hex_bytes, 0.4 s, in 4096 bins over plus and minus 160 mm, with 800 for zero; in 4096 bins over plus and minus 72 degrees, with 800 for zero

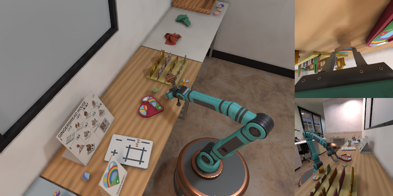R 173 1402 1293, -44 68 59, -80 0 -60, 52. Base. Camera 1453, 1 75 66, 100 -1 0

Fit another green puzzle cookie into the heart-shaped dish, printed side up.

7F4AF16D88F67FC8E389F800800800
